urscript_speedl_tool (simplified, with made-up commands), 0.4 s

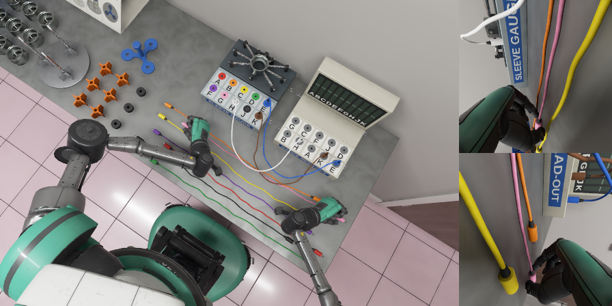R 365 1045 11, 68 61 -40, 50 0 86, 9, tips 15 30 124, 15 64 126, 6 43 74, -10 40 66, -21 39 60. L -149 1045 332, -67 61 43, -54 0 -84, 8, tips 14 -31 124, 15 -64 125, 6 -43 74, -10 -40 66, -21 -39 60. Base. Camera 1877, 0 98 22, 100 0 0

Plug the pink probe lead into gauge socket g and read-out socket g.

right: speedl(in_tool([0.000, 0.000, 0.000, 0.00, 0.00, 0.00]), a=5)
right: rq_move(252)
right: set_thumb([-0.001, 0.010, -0.002])
right: set_index([0.001, -0.017, 0.000])
right: set_middle([0.000, 0.000, 0.000])
right: set_ring([0.000, 0.000, 0.000])
right: set_little([0.000, 0.000, 0.000])
left: speedl(in_tool([0.000, 0.000, 0.000, 0.00, 0.00, 0.00]), a=5)
left: rq_move(251)
left: set_thumb([0.002, -0.011, 0.002])
left: set_index([0.003, 0.010, 0.000])
left: set_middle([0.000, 0.000, 0.000])
left: set_ring([0.000, 0.000, 0.000])
left: set_little([0.000, 0.000, 0.000])
set_base([0.000, 0.000, 0.000])
